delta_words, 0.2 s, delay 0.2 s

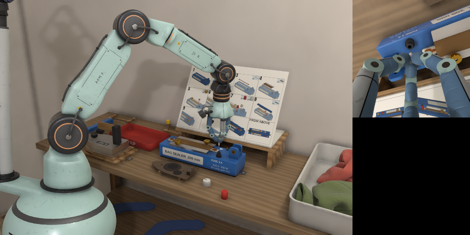R 157 528 1184, -1 100 0, -13 0 99, 2, tips 0 -10 146, 8 4 146, -7 4 146. Base. Camera 665, 0 35 94, 100 1 0

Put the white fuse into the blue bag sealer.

R right 2 down 2 near 2 ccw 1 close 2t500507496i493497497m507495496 B500500500
